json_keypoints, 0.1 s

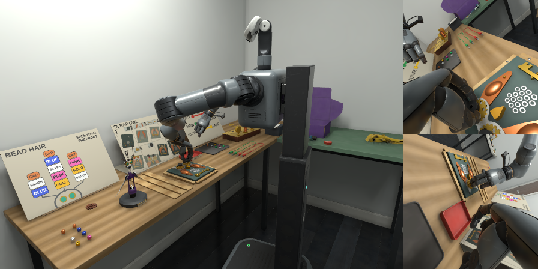R 519 -205 919, 44 1 -90, -8 100 -3, 29, tips 17 15 108, 27 77 109, 6 44 74, -13 40 67. L 453 74 858, 1 0 -100, 19 98 0, 18, tips 18 -30 123, 25 -65 124, 6 -64 124, -14 -43 57. Base. Camera -272 1169 1378, 47 -84 -28, -88 -48 -4
{"right": {"points": [466.8, -206.3, 1026.9, 521.2, -229.1, 919.6, 517.3, -180.7, 918.4], "thumb": [17.0, 15.4, 108.0], "index": [26.7, 77.1, 109.2], "middle": [5.6, 43.9, 74.4], "ring": [-13.1, 40.2, 66.6]}, "left": {"points": [451.0, 73.6, 977.7, 456.1, 92.2, 857.8, 449.1, 55.1, 857.7], "thumb": [17.8, -30.4, 122.9], "index": [25.1, -64.9, 124.2], "middle": [5.6, -64.4, 124.4], "ring": [-13.5, -42.8, 56.6]}, "base": [0.0, 0.0, 0.000]}

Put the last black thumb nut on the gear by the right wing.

{"right": {"points": [467.4, -205.3, 1026.6, 521.8, -228.0, 919.3, 517.9, -179.7, 918.0], "thumb": [17.0, 15.2, 108.0], "index": [26.4, 77.2, 109.2], "middle": [5.6, 43.2, 73.7], "ring": [-13.2, 40.5, 66.4]}, "left": {"points": [452.3, 74.4, 975.0, 460.8, 84.2, 855.1, 447.0, 65.4, 854.9], "thumb": [17.3, -38.2, 121.2], "index": [25.0, -58.9, 122.7], "middle": [5.6, -59.8, 123.0]}, "base": [0.1, 0.0, 0.000]}
